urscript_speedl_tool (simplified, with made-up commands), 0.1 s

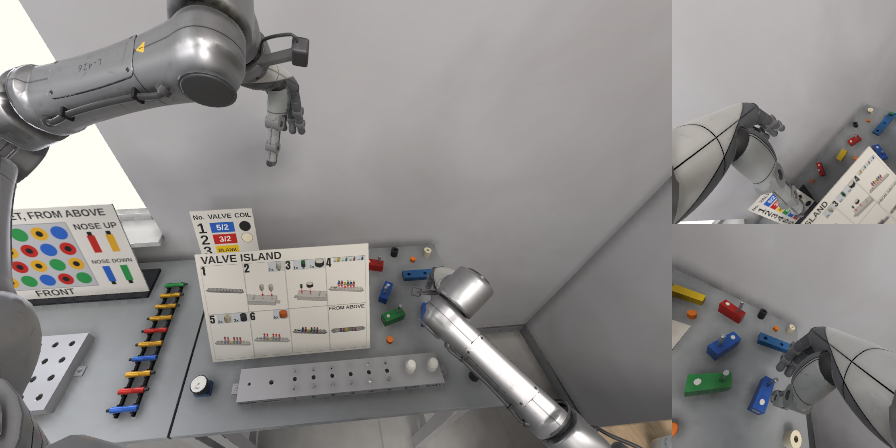R 262 663 406, 0 100 0, 25 1 97, 30, tips 15 28 134, 25 73 135, 7 74 135, -11 43 71. L -87 229 457, 0 100 0, -18 0 -98, 104, tips 9 10 133, 25 -112 135, 6 -113 135, -11 -113 131. Base. Head 11 43. Camera 768, 0 69 73, 100 0 0

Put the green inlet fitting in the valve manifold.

right: speedl(in_tool([-0.067, 0.217, 0.031, 0.00, 0.00, 0.00]), a=5)
right: rq_move(181)
right: set_thumb([0.000, 0.000, 0.000])
right: set_index([0.000, 0.000, 0.000])
right: set_middle([0.000, 0.000, 0.000])
right: set_ring([0.000, 0.000, 0.000])
left: speedl(in_tool([0.000, 0.000, 0.000, 0.00, 0.00, 0.00]), a=5)
left: rq_move(0)
left: set_thumb([0.000, 0.000, 0.000])
left: set_index([0.000, 0.000, 0.000])
left: set_middle([0.000, 0.000, 0.000])
left: set_ring([0.000, 0.000, 0.000])
set_base([0.000, 0.000, 0.00])
set_head([0.00, 0.00])
